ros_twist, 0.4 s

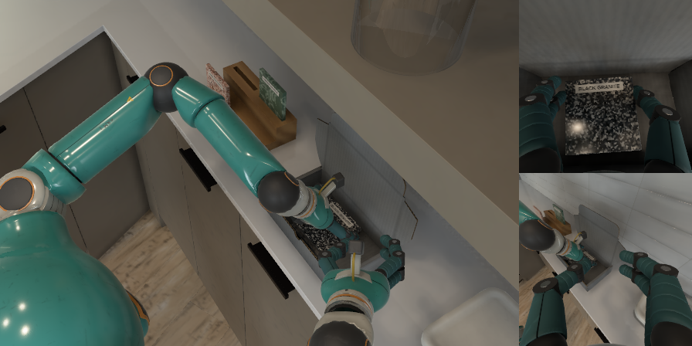R 488 -194 260, 71 60 -38, 69 -70 19, 40, tips 0 -29 145, 12 28 147, -12 28 147. L 608 -5 34, 64 -1 -77, -8 -100 -6, 97, tips 0 48 150, 12 -70 147, -12 -63 146. Base. Camera 91 -538 1002, 35 56 -75, 85 -53 0

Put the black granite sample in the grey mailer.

right_twist: {linear: {x: 0.000, y: 0.000, z: 0.000}, angular: {x: 0.00, y: 0.00, z: 0.00}}
right_gripper: {position: 0.036}
right_thumb: {thumb_x: 0.000, thumb_y: 0.009, thumb_z: -0.002}
right_index: {index_x: 0.000, index_y: -0.007, index_z: -0.001}
right_middle: {middle_x: 0.000, middle_y: -0.007, middle_z: -0.001}
left_twist: {linear: {x: 0.002, y: -0.001, z: -0.008}, angular: {x: 0.00, y: 0.00, z: 0.00}}
left_gripper: {position: 0.082}
left_thumb: {thumb_x: 0.000, thumb_y: 0.031, thumb_z: 0.002}
left_index: {index_x: 0.000, index_y: 0.000, index_z: 0.000}
left_middle: {middle_x: 0.000, middle_y: -0.047, middle_z: -0.002}
cmd_vel: {linear: {x: 0.000, y: 0.000}, angular: {z: 0.000}}
